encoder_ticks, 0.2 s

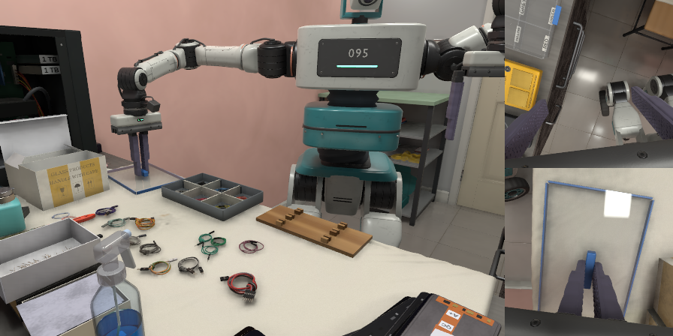R joints 77 107 -90 104 90 -77 -61, 274 -581 23, 0 0 -100, 85 -53 0, 12. L joints -20 123 35 132 121 -78 54, 315 265 182, 0 0 -100, 0 -100 0, 128. Torso joints 268. Camera 1098 -43 331, -92 -23 -31, -24 97 0
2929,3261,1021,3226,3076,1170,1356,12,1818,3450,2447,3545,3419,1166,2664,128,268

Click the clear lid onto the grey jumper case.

2933,3266,1041,3230,3081,1147,1356,0,1818,3449,2447,3546,3419,1166,2664,128,268
